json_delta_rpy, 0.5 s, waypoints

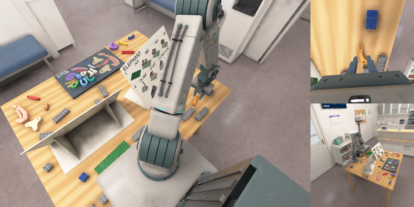R 166 -430 60, 0 0 -100, -99 -17 0, 28. Base. Head -44 58. Camera -27 102 789, 38 -37 -85, -69 -72 0

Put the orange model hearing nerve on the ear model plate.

{"arm": {"position": {"x": 5.7, "y": -2.8, "z": -39.9}, "rotation": {"roll": -0.2, "pitch": 0.0, "yaw": 0.1}}, "base": {"forward": -0.1, "left": 0.0, "turn_left": 0.0}}
